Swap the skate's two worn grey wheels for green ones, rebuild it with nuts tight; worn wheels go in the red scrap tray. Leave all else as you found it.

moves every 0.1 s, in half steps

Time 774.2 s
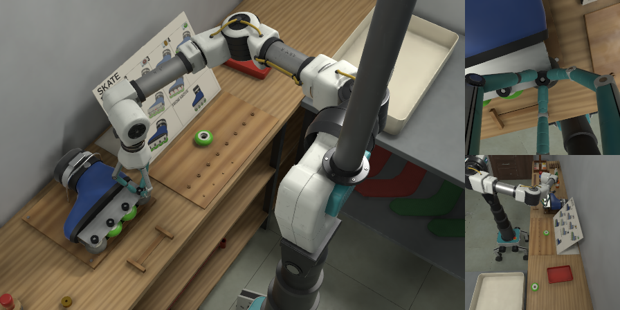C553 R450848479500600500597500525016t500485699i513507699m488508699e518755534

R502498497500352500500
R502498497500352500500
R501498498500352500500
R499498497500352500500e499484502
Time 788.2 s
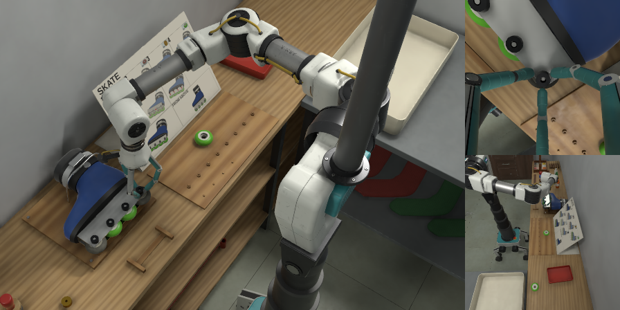C553 R451848479500600500532501595027t500480700i517510700m483510699e518752534

R501498498500648500500
R501498498500648500500
R501498498500648500500e503504502
R500498496500650500500
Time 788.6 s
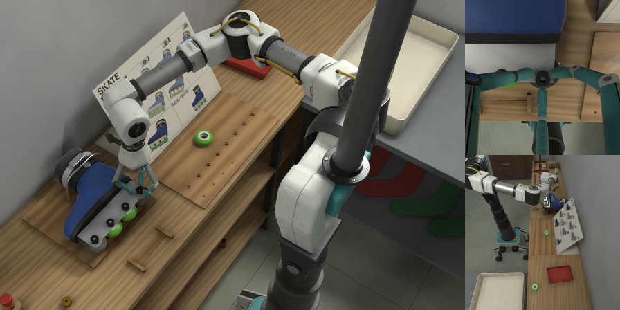C553 R451848480499600500594501535027t500480700i517510700m483510699e518754534

R500498496500650500500
R500498496500648500500
R501498498500648500500
R501498498500648500500
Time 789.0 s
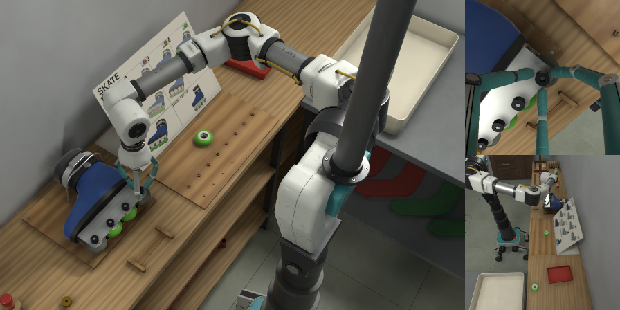C553 R450848479499600500586501449027t500480700i517510700m483510699e519756534

R501498498498648499500
R501498498498648499500
R501498498500648500500
R501498498501648498500e501510498
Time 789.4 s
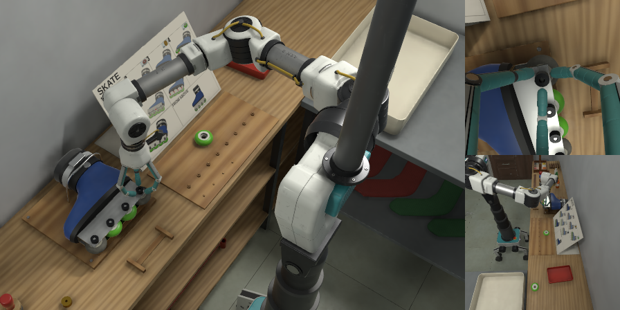C553 R451848480499600500514500401027t500480700i517510700m483510699e519758534

R500498496500650500500t500505500i495497500m504498500
R499498497500650500500
R501498498500622500500t500505500i495497500m504498500
R501498498500574500500t500500499i495497500m504498501
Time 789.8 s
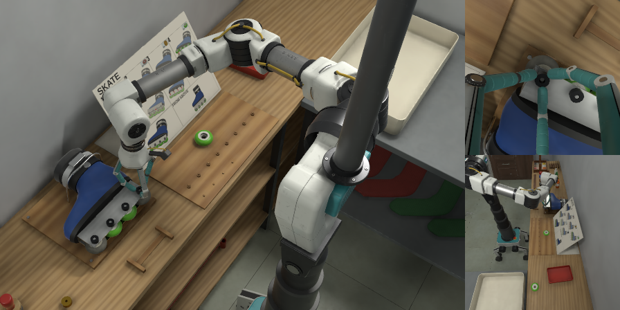C553 R451848480500600500438500422019t500484700i514507700m486509700e520760534

Rt500502499i496499498m503498499
R499498497500508500500t500506498i490497496m507495497
Rt500511497i485494494m512492494
Rt500511496i484493494m513492494
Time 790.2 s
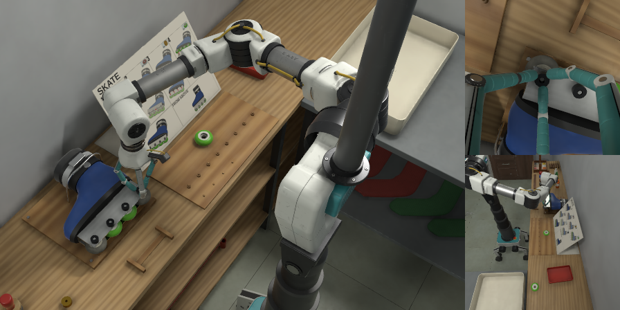C553 R451848479500600500432500427016t500486699i513506699m488508699e520761534

R499498497500474500500t500509497i486494495m510493496
R499498497500426500500t500507498i489495496m508494497
R499498497500384500500
R499498497502362501500t500508498i488495496m511494496e496480502
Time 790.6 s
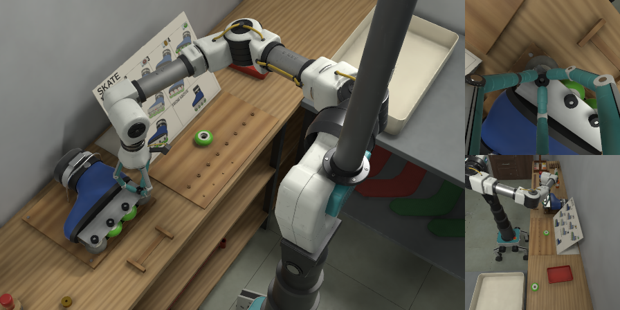C553 R451848479500600500471500404016t500486699i513506699m487508699e520760534

R499498497502356501500t500509497i487494495m513494495
R499496497502354501500t500510497i485493495m514493495
R499496495500354500500m514493495
R499498495500354500500
